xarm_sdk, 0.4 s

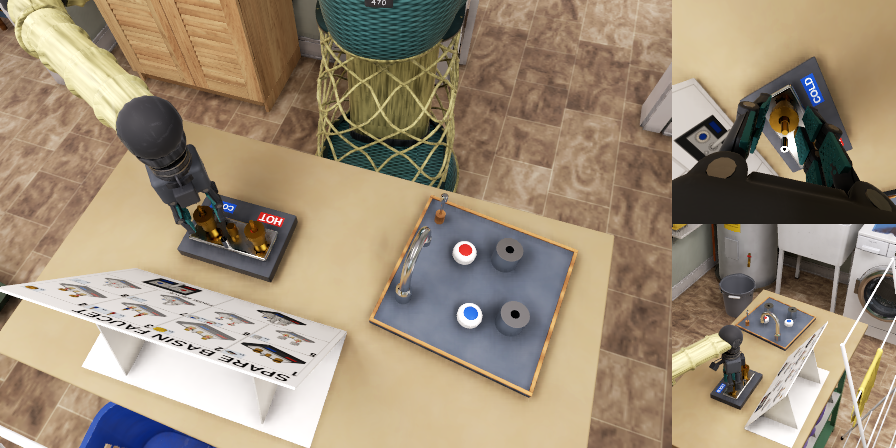R 716 -251 90, 0 0 -100, -57 82 0, 44. Camera 1110 117 834, -47 -14 -87, -17 98 -7
arm.set_servo_cartesian([716.4, -251.0, 90.1, 179.9, -0.1, -145.5])
arm.set_gripper_position(335)

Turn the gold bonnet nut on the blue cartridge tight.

arm.set_servo_cartesian([715.4, -251.4, 90.2, 179.9, -0.1, -144.2])
arm.set_gripper_position(229)
